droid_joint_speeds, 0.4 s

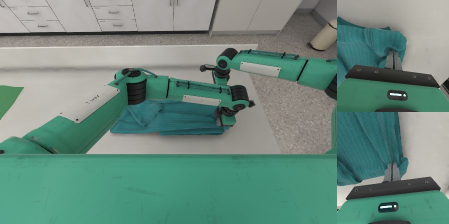R joints 78 42 -101 89 80 -71 -41, 617 -254 872, 0 0 -100, 100 1 0, 2. L joints 68 -16 -98 75 70 -83 5, 416 -248 869, 0 0 -100, -100 -1 0, 2. Torso joints 717. Base. Head 0 60. Camera 122 -3 1491, 50 0 -87, 0 -100 0

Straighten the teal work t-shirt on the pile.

[-0.01, -0.07, 0.03, -0.18, 0.04, -0.01, -0.13, 1.00, -0.03, -0.03, -0.02, 0.08, -0.04, -0.02, 0.12, 1.00, 0.000, 0.000, 0.000, 0.000, 0.00, 0.00]
